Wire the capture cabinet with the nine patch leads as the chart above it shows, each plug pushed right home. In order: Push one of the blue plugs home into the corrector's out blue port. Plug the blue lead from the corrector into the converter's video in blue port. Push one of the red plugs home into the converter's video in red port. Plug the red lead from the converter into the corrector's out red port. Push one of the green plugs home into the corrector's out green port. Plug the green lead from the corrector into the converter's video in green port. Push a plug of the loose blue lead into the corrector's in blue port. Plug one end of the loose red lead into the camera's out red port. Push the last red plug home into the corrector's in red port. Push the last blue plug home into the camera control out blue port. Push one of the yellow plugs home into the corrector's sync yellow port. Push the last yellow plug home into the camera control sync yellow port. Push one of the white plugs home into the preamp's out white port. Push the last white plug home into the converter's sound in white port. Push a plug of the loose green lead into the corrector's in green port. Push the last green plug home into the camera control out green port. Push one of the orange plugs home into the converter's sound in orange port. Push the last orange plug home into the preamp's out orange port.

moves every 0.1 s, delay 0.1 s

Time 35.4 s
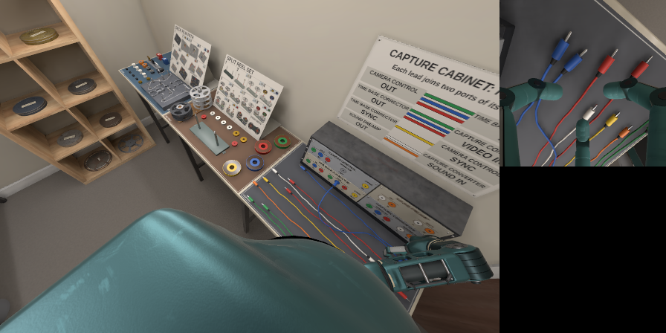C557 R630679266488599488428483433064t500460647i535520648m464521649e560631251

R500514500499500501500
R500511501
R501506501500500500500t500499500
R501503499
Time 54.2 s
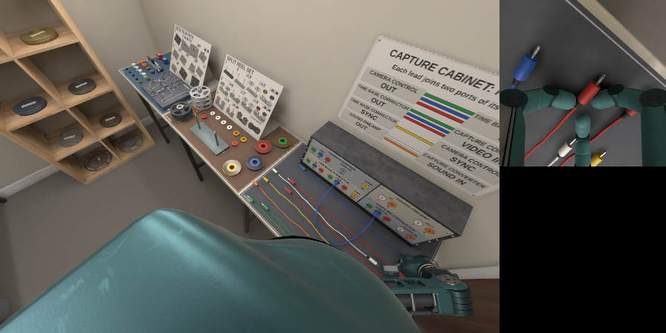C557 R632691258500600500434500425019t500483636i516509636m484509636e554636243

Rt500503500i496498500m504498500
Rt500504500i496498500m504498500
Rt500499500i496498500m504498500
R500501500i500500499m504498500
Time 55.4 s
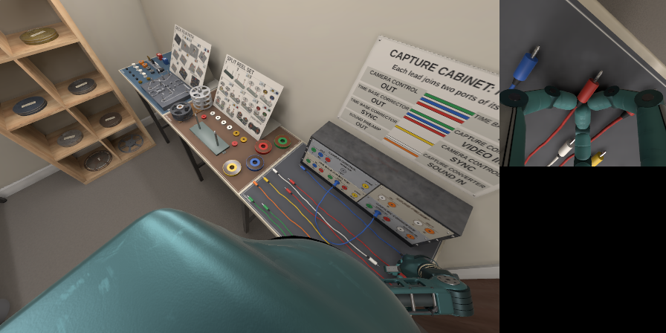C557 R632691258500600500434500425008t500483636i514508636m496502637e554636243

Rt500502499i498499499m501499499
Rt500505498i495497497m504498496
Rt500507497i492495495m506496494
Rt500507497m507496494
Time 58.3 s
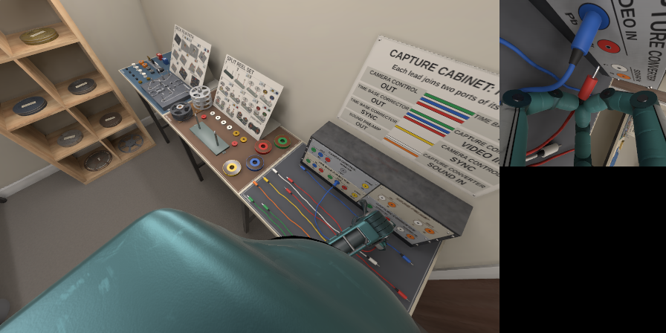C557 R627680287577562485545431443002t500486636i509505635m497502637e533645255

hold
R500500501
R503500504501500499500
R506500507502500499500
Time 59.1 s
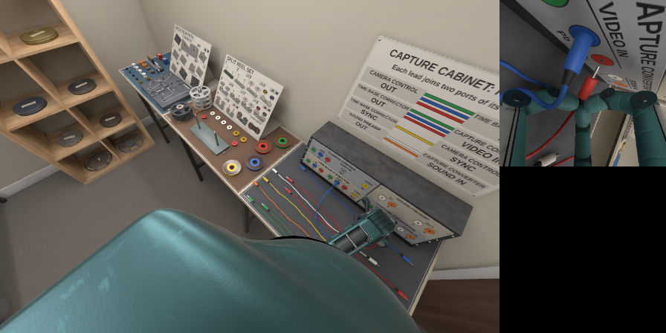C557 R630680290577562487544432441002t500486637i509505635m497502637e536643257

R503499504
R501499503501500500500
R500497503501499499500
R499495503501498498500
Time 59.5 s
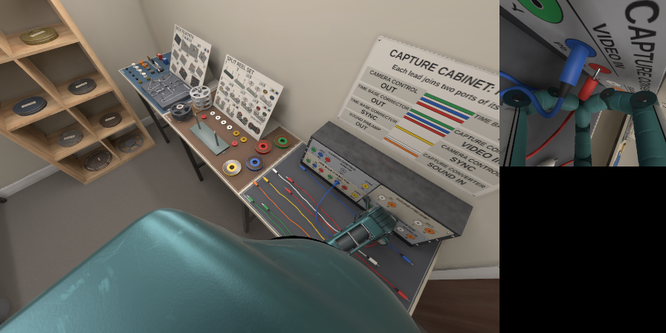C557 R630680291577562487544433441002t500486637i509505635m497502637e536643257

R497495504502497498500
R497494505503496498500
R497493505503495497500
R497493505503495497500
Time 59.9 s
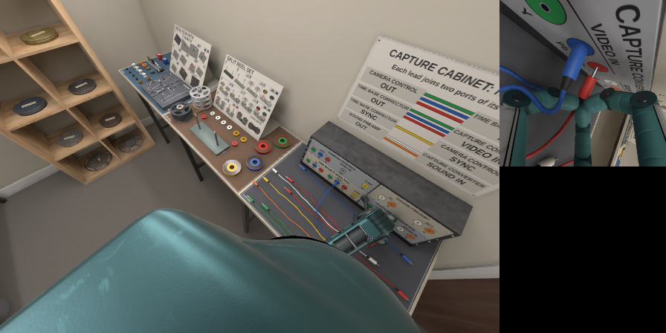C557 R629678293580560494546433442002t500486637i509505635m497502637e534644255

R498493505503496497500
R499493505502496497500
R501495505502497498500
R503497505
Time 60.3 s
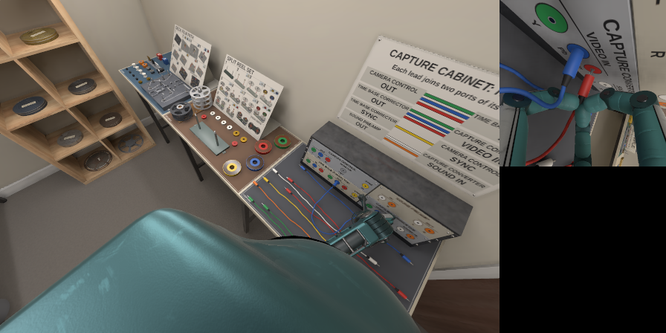C557 R627676294582557500547433442002t500486637i509505635m497501636e532645254

hold
hold
R501499501
R500499500501499499500t500504497i497498498m503498496
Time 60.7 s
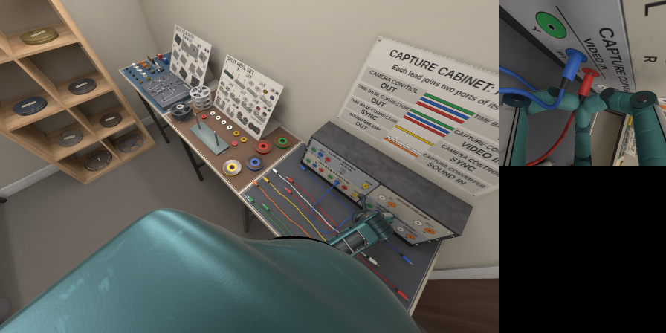C557 R628676295582557501547433442002t500486637i509505635m497502636e532645254

R501500501507492497500t500499499i502501500m494503499
R502501502513485495500t500496499i506504501m488507500
R502501502516483494500t500496500m487508501
R502502502516482495500t500496500i505503501m489507500
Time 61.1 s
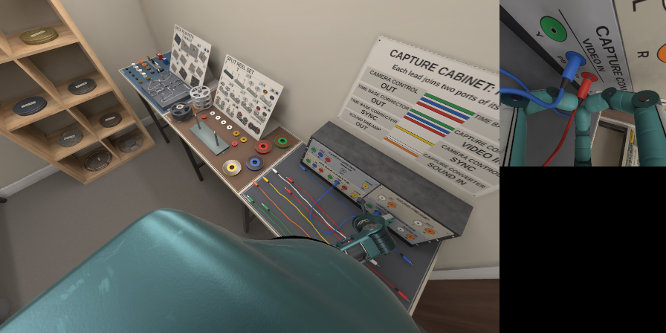C557 R628676296583549528555441441016t500482636i514508636m487508636e529647249

R502503503516482495500m495503501
R503502504517482494500t500498500m499501500
R503502504517482494500
R503501503516483494500t500503500i498499500m502499500
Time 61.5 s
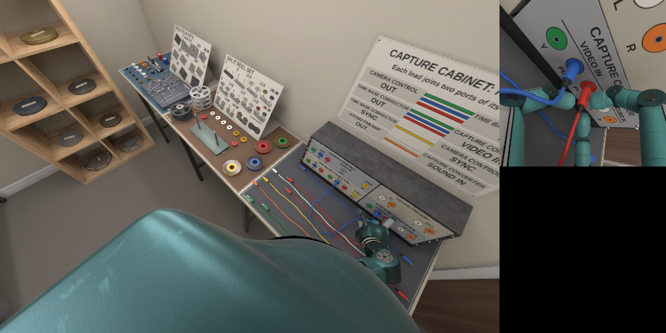C557 R629676298576534556565449443021t500481636i515509636m483510636e532646245

R503500503513489492500t500502500i498499499m502499499
R503500503509496492500t500507497i492496495m508496495
R502500503504499495500t500504500i497498500m504498500
R500500502501500498500t500504500i497498501m503498501
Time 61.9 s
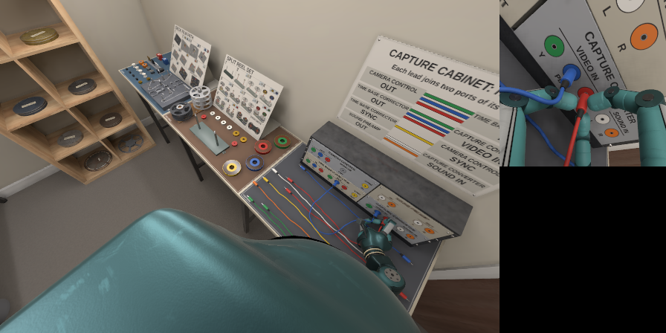C557 R630676300572517567565451443010t500486635i511506634m488507635e536645244

Rt500499501i501501502m499500502
Rt500507496i491495494m510494494
R501500500t500512491i484491486m517490486
Rt500513491i483490486m518490485
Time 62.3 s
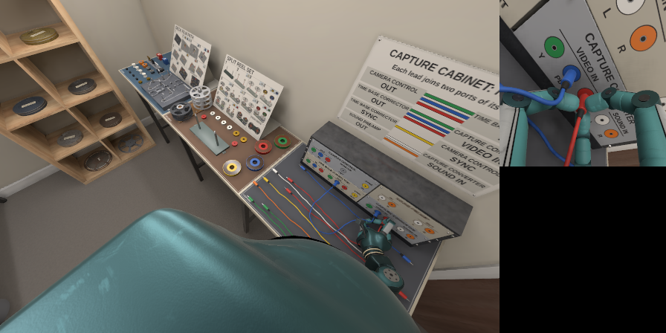C557 R630676300572517567565450442008t500487635i510506635m489506635e536645245

Rt500513491i482490485m518490485
R500501501m518490484
R501502502t500514490i481489483m519489483
R502502503t500516488i479488480m522488480
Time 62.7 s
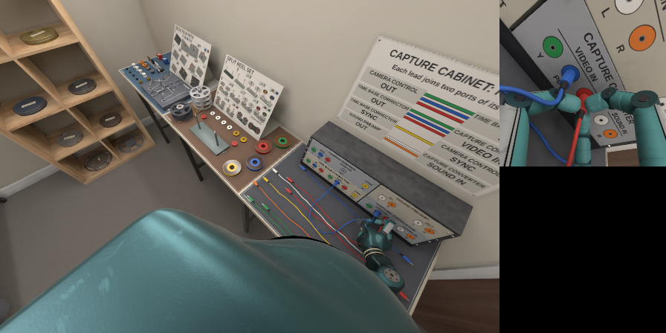C557 R631676300572517567565450442008t500488635i510506635m489506635e536645245

R504502504t500517486i477487477m523486477
R506502506i477487478
R508502508t500517487
R509502509
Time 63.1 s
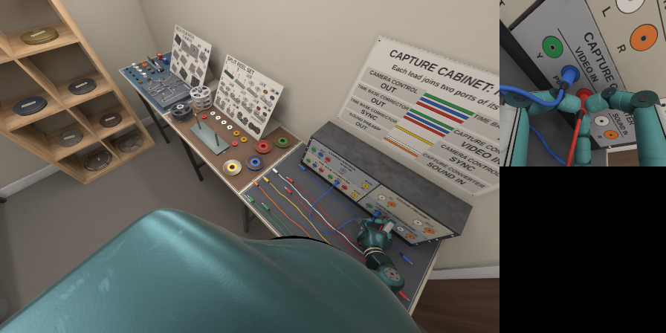C557 R633676302572517567565450442008t500488635i510506634m489506635e538644246

R509502509
R509502509
hold
R509502509
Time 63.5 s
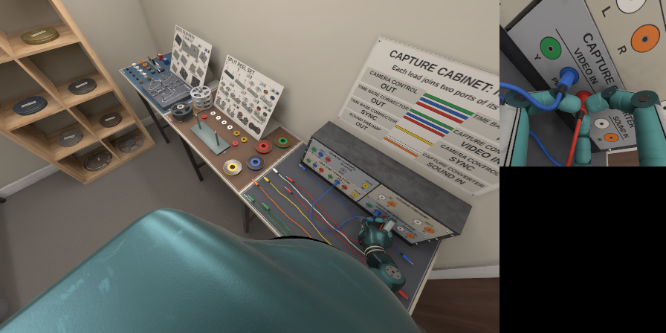C557 R633676302572517567565451442008t500488634i510506634m489506635e540644247

hold
hold
R506502506
R503502503i477487480m523487479
R501502502t500511491i483490486m517490485
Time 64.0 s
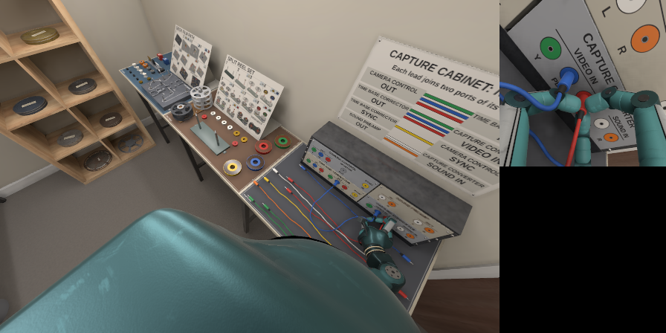C557 R632676301572517567565450442008t500488635i510506634m489506635e538644245

R501501502t500500498i497498497m504498496
R500501502t500491502i507504502m494504501
R500500501t500490502i509505502m492505501
R499500500t500490503i510506503m491505502
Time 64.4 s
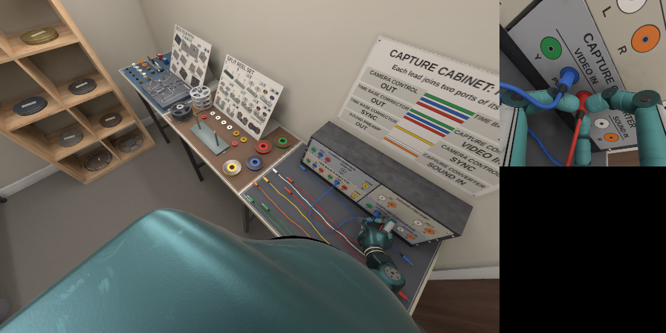C557 R632676301572517567565451442018t500482636i514508635m485508635e537644245

R497499498t500493501i505503501m495503501
R492499493499500502500t500496501m499501500
R487498488497500503500i499500500
R482497482495500505500
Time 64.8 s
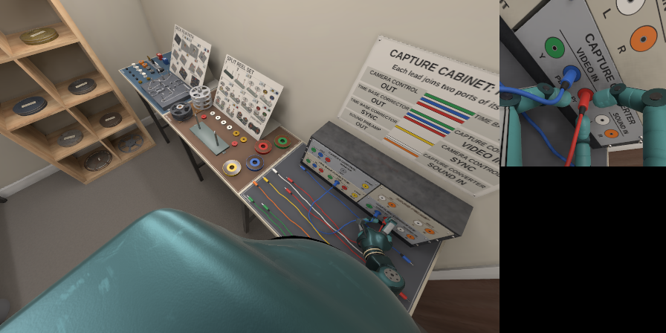C557 R627676297571522566567451444029t500475637i519511636m481511636e534646244

R478495483493499506500t500497500i503501500m498501500
R479490497492494497500t500491499i508504500m493504500
R481486516491487485500t500489503i512507505m488507506
R477482530490480476500t500489509i514508512m485509513
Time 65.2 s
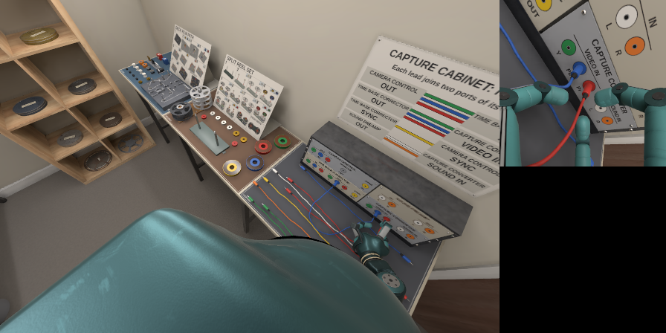C557 R618671299565523572567437460047t500466638i527516639m473516639e527647243

R471479537488476471500t500490513i513507514m490506512
R466479540488473470500t500494510m492505509
R462481539488472471500
R459485537489471471500
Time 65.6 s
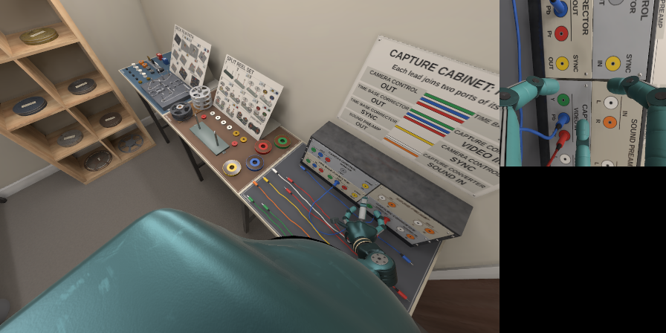C557 R604663314543515589545411493068t500459650i538522651m463521650e524648245

R458487535490471472500
R458490533491471473500t500498501
R457492532491470473500t500498501
R456496529491470474500
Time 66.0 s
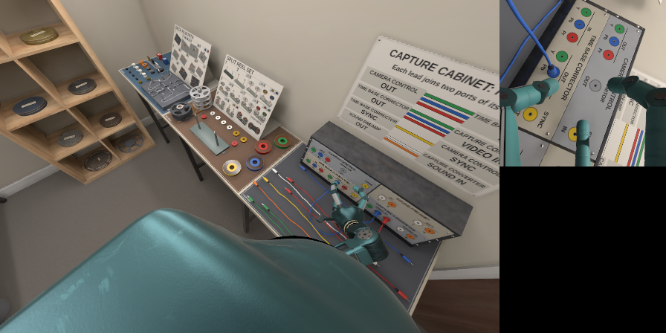C557 R582658331503519598496402519070t500457651i538522651m462522651e523648248

R457499525491470475500
R458502521490469475500
R459504519490469476500
R462505517491469476500
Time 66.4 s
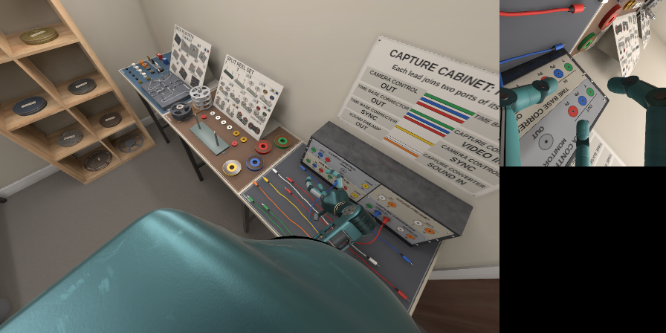C557 R565659339473536590456413521070t500457651i538522651m462522651e524647253

R465505514492469477500
R468505512492469477500
R470506510491469477500
R474507507490470478500
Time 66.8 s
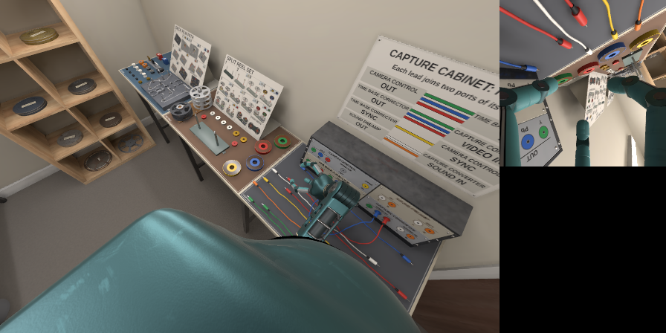C557 R549663344452563562420440499070t500457651i538522651m462522651e525646261

R478508505489470478500
R482507504489470478500
R485506503488470479500
R490504502487470480500
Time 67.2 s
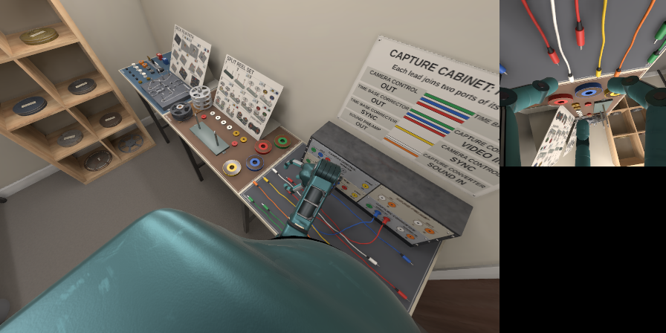C557 R541667344456586526412465468070t500457651i538522651m462522651e524643271

R494501502487471480500
R496499501487472481500
R498497501487474483500
R500496501489479486500
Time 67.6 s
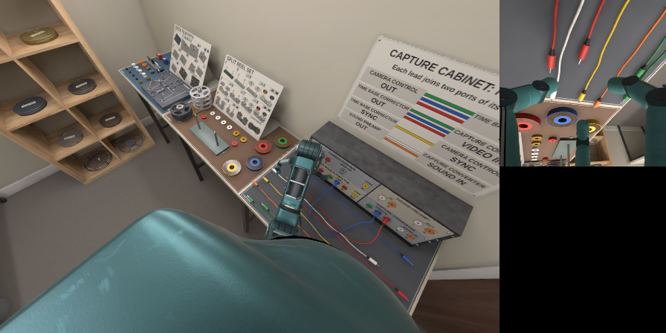C557 R541666344477597494423478440070t500457651i538522651m462522651e522639281

R501496500491485489500
R501498499495492494500
R501499500
hold
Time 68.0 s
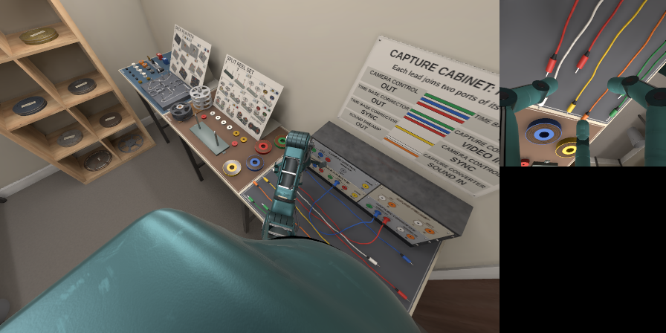C557 R541666344486598486428480433070t500457651i538522651m462522651e521637284

hold
R504514496
R507528492
R508533489
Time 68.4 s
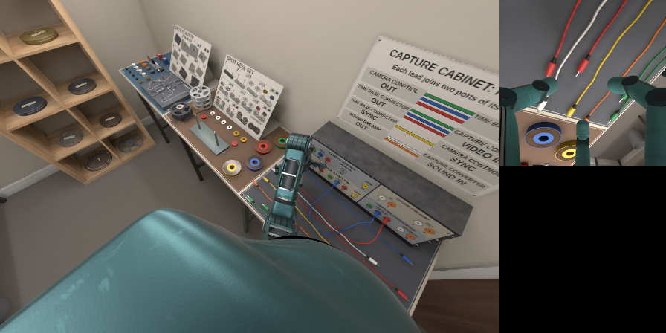C557 R543672342485598486428480433070t500457651i538522651m462522651e521639281

R509531490
R507526495
R503518500
R501511501
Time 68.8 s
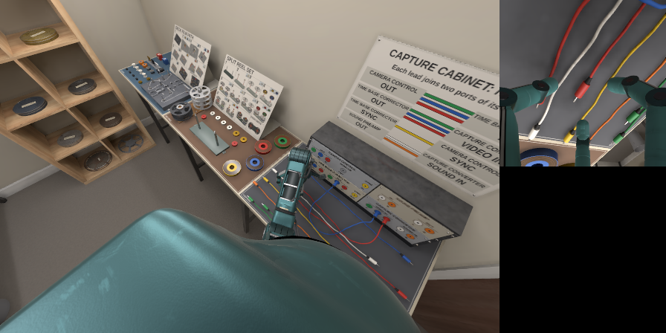C557 R545683340485598486428480433070t500457651i538522651m462522651e520641276

R500507500
R500503500
R500502500t500499500
R503502503
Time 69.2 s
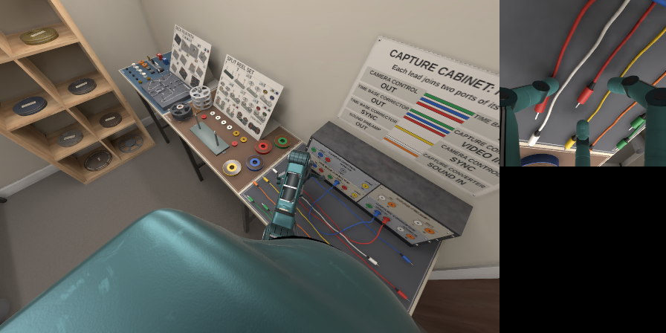C557 R546684340486598487428481433069t500458651i538522651m462522651e520641276

R505501507
R507501509
R507501509t500496501
Rt500495501
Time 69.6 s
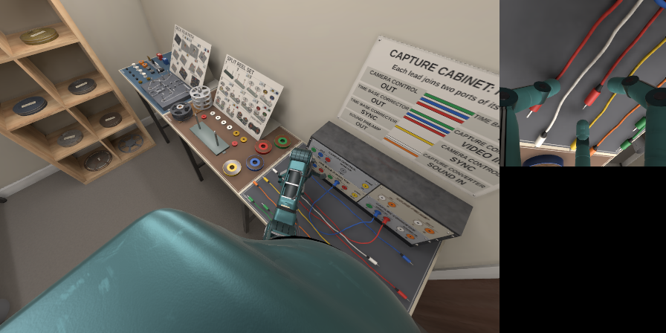C557 R549684344486598486428480433068t500460651i538522651m462522651e522640279

R500500500t500494501
R498499498
R499496499t500494501
R500489500
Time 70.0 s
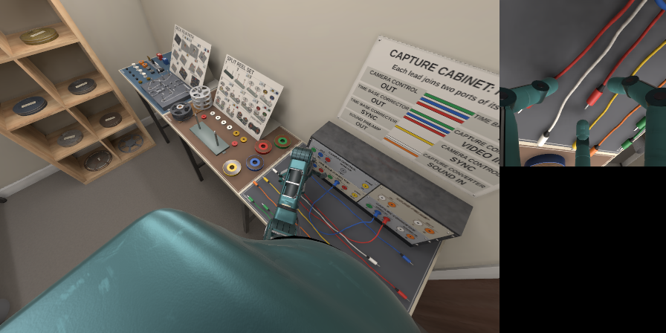C557 R548683343486598486428480433072t500454651i538522651m462522651e522640279

R501483502500501500500t500502496i498499496m503498496
R502486507501506498500t500510491i493496489m508496489
R503491513503511496500t500515486i490494486m511494486
R503493516503513495500t500514489i490494489m510494490
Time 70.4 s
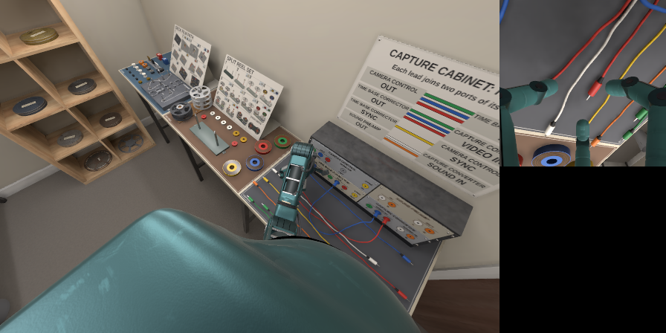C557 R549678347488599491421485441050t500466641i529517640m472516639e522638282

R504494517503513494500t500510493i491495494m509495495
R504494517504513494500i491495498m508495498
R505494516504514494500i495497499m505497499
R504493516504514494500t500502500i496497500m504498500
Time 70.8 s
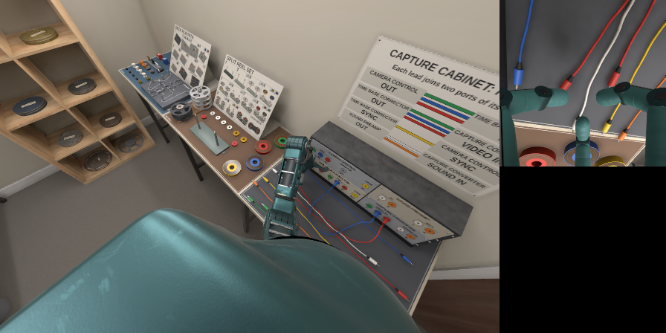C557 R551675353495600497410494456033t500473637i521512636m479512636e521635287

R504494515503512494500t500505500m502499500
R502497510502507496500t500504499i499499499m501499499
Rt500507496i493496495m507496495
R500500500t500500499i499500500m501500500
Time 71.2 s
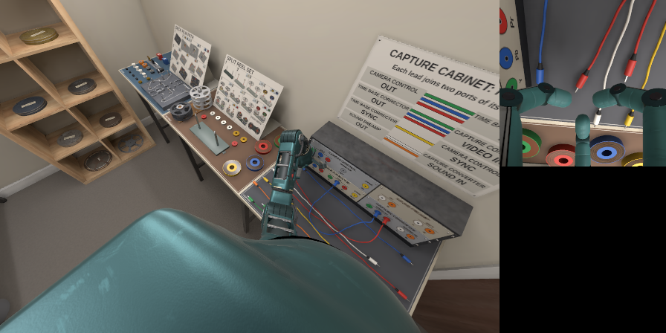C557 R552674358500600500406500467026t500478635i518510635m482510635e520633290

R501499499500500500500t500503498i494497497m506497497
R501501499t500497503i505503503m495503503
R501512495500502500500t500497502m495503502
R501523490500504500500t500497502
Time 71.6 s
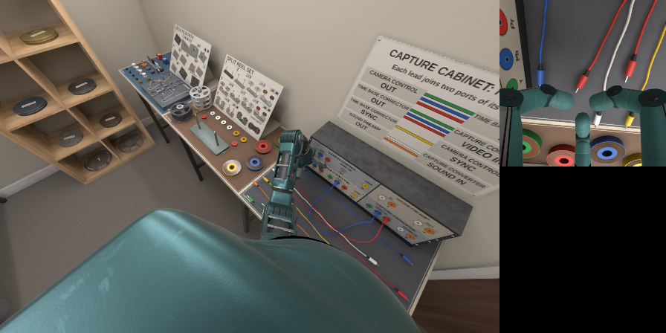C557 R552677356500600500405500469028t500477636i519511636m481511636e520634289

R502527488500505500500
R503526489500505500500
R501523493
R500517498
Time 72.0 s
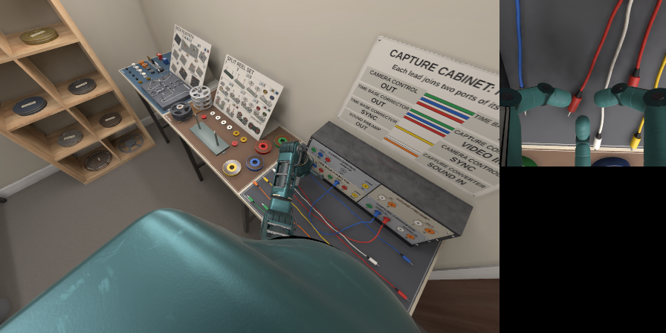C557 R553688353500600500403500474031t500476637i521512637m479512637e520637285

R499513500
R500509500
R500504500
hold
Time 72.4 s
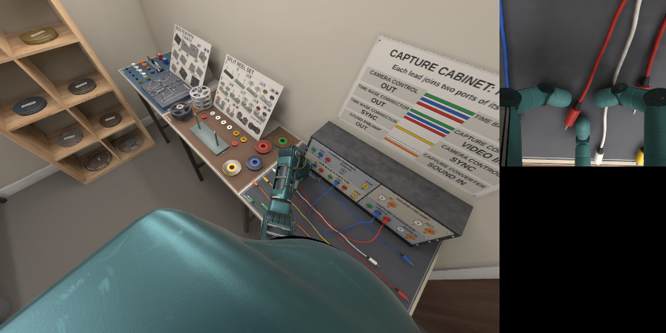C557 R553691353500600500404500474031t500476637i521512637m479512637e519637284

hold
Rt500506500i496497500m504497500
hold
Rt500506500i495497500
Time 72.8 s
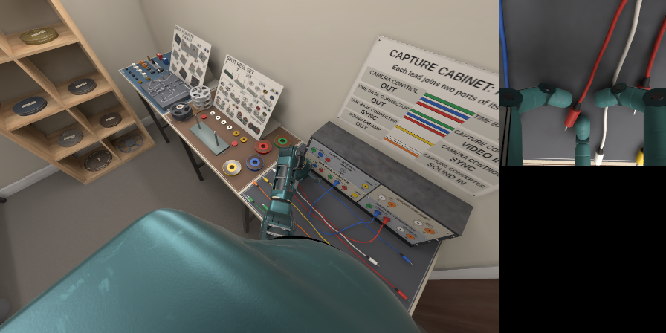C557 R553691353500600500404500474023t500481637i518510637m482510637e519637284

Rt500504500i495497500m505497500
Rt500503500i495497500
Rt500503500i495497500m505497500
Rt500504500i495497500m505497500
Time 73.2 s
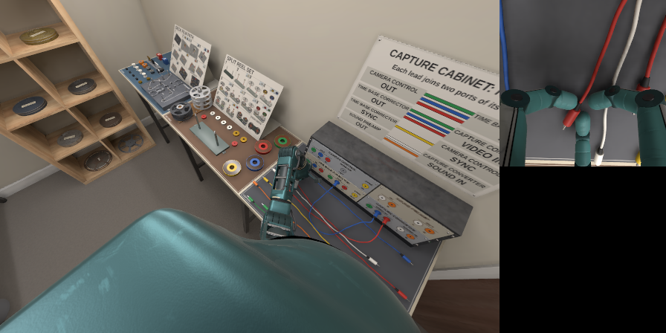C557 R553691353500600500404500474014t500484637i512507637m486508637e519637284

R500501500t500499500i495497500m505497500
Ri495497499m500500499
Ri495497499
Ri495497499
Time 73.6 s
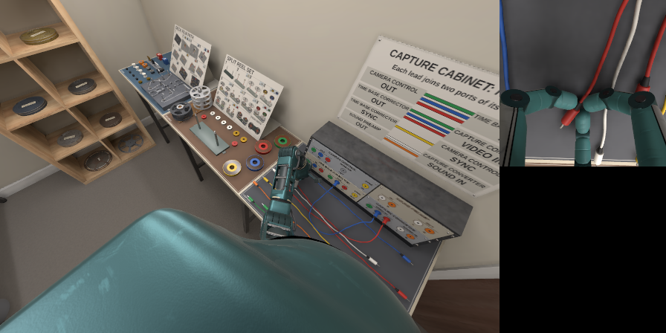C557 R553691353500600500404500474010t500483637i507504636m488507637e520637284

hold
Ri496497500
Ri496497500
Ri496497500
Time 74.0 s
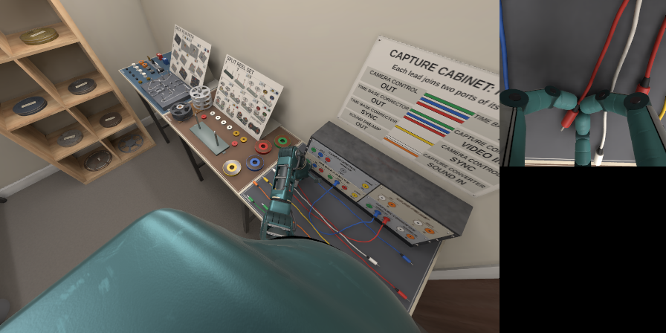C557 R553691353500600500404500474008t500483637i503502637m487508636e520637284

Rt500503498i497499497m503498498
Rt500506497i495497495m506496496
Rt500508496i493496493m508495495
hold
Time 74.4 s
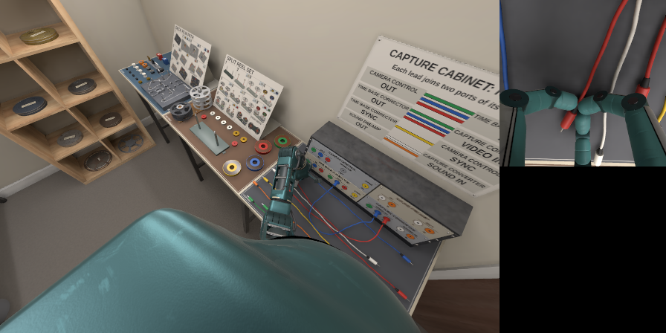C557 R553691353500600500404500474004t500484636i503502636m490506635e519637284

hold
Ri494497495m504498498
Rt500505498i495497497m503498499
Ri495497496
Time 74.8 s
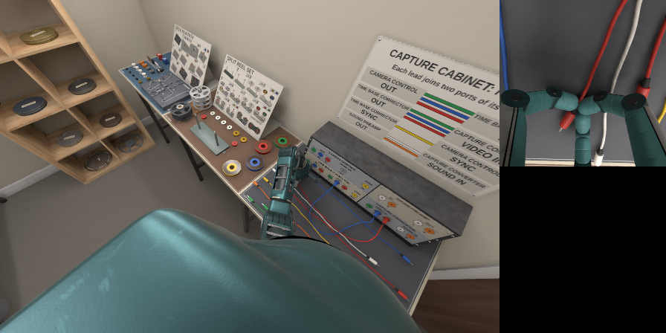C557 R553691353500600500404500474003t500485636i503502636m490506635e519637284

hold
Rm504498498
R500498500
R500494500
R501488499
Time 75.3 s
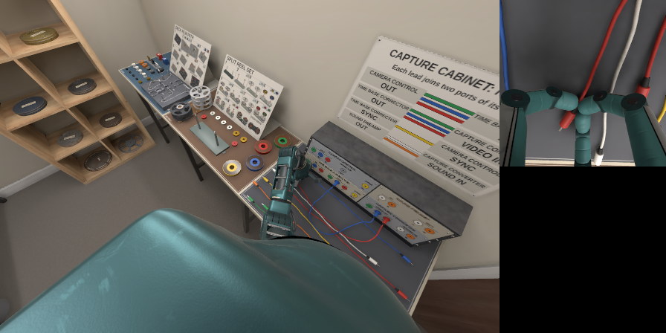C557 R553690352500600500404500474003t500485637i503502636m490506635e519637284

R502482498t500506497
R505478493503506503500
R511476487509516507500
R518477479514525510500
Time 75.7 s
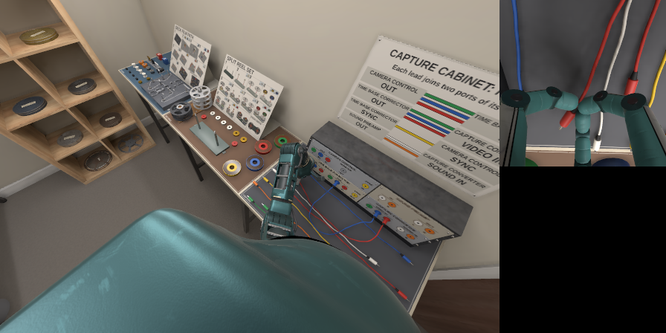C557 R556681350496600507401497484003t500485637i503502636m490506635e521638282

R524481472517532513500
R528487467518535514500i494496495m505497497
R531492465519535514500t500507496i493496494m505497496
R532498467519535514500i492495493m506497496
